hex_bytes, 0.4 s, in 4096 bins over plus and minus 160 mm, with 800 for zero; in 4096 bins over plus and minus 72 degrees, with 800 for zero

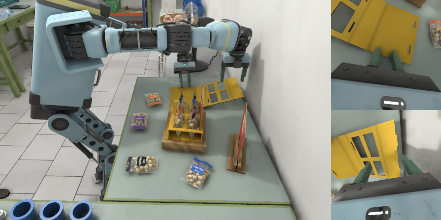R 314 499 907, 2 100 0, 100 -2 -2, 84. L 105 587 1003, 6 70 -71, -100 0 -9, 30. Base. Camera 605, 0 60 80, 100 1 0

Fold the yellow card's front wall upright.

7FC8068018008008003C3800800800800800800B96800800800
